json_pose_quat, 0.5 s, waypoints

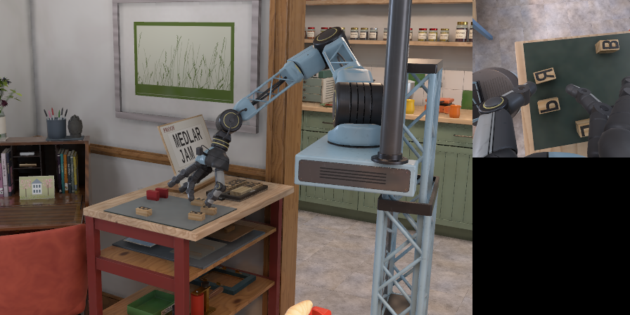R 583 -74 65, 18 44 -88, 94 -34 2, 56, tips 0 -41 176, 30 125 157, 0 39 178, -30 125 157. Base. Camera -228 1670 616, 36 -91 -21, -93 -37 1
{"arm": {"position": [0.583, -0.074, 0.065], "rotation": [0.134, -0.792, -0.559, -0.207], "gripper": 0.056, "thumb": [0.000, -0.041, 0.176], "index": [0.030, 0.125, 0.157], "middle": [0.000, 0.039, 0.178], "ring": [-0.030, 0.125, 0.157]}, "base": [0.000, 0.000, 0.000]}

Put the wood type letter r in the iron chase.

{"arm": {"position": [0.580, -0.041, 0.058], "rotation": [0.163, -0.698, -0.673, -0.184], "thumb": [0.000, -0.040, 0.176], "index": [0.030, 0.124, 0.156], "ring": [-0.030, 0.124, 0.157]}}
